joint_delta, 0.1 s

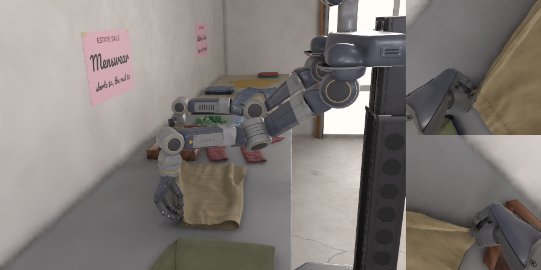R joints -11 63 16 30 -15 -77 6, 664 -128 798, -37 2 -93, 93 -5 -37, 0, tips 13 49 120, 21 57 126, 2 58 125, -12 51 122, -28 53 109. L joints -14 59 61 59 -45 -91 -39, 545 305 799, -52 3 -85, -85 5 53, 0, tips 15 -49 120, 19 -62 125, 3 -57 124, -12 -53 122, -28 -56 109. Torso joints 540. Base. Camera 279 1279 1357, 18 -94 -30, -98 -17 -5

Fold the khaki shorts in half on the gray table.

R503505500492499502499500t508532479i498475487m503487494r500501500l500500500 L500501498497496499502500t506471481i501527488m501510495r500500500l500500500 B500500500
